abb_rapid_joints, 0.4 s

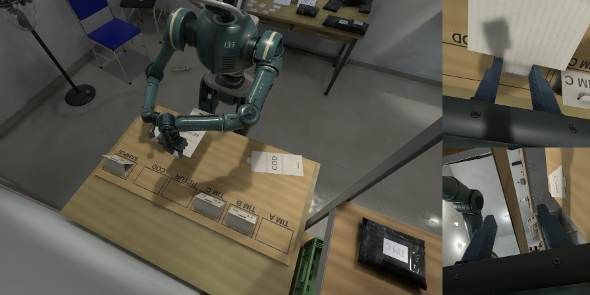R joints 15 32 -30 97 124 -60 3, 403 -41 176, 1 100 1, 1 1 -100, 53. L joints 77 6 -74 66 71 -97 -122, 534 1 188, 2 0 -100, 0 100 0, 35. Torso joints 453. Base. Camera 896 394 1050, -47 -23 -85, -43 90 0
T_ROB_R: MoveAbsJ [14.5,32.4,-30.3,97.2,123.6,-60.3,3.1], vmax, fine, tool0;
T_ROB_R: g_MoveTo 53.4;
T_ROB_L: MoveAbsJ [76.7,6.0,-74.0,66.4,71.2,-97.0,-122.5], vmax, fine, tool0;
T_ROB_L: g_MoveTo 35.5;
Set_torso [453.0];
Set_base [0.0,0.0,0.0];

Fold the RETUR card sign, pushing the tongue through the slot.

T_ROB_R: MoveAbsJ [14.5,31.9,-30.7,97.7,122.8,-59.3,3.7], vmax, fine, tool0;
T_ROB_R: g_MoveTo 27.9;
T_ROB_L: MoveAbsJ [76.6,6.1,-73.9,66.6,71.2,-96.9,-122.3], vmax, fine, tool0;
T_ROB_L: g_MoveTo 33.4;
Set_base [0.0,-0.1,0.0];
